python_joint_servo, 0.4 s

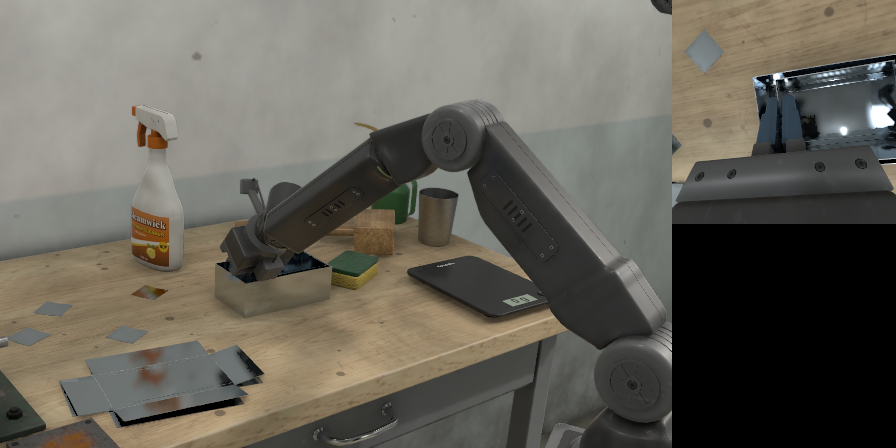R joints 12 45 86 -44 15 -124, 613 -200 53, 56 -31 -77, -48 -88 1, 3. Camera -28 902 564, 38 -87 -31, -90 -42 7
arm.servo_j([0.209, 0.787, 1.493, -0.767, 0.269, -2.171])
arm.gripper.move(0.003)

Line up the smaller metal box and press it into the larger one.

arm.servo_j([0.212, 0.796, 1.498, -0.800, 0.259, -2.140])
arm.gripper.move(0.000)
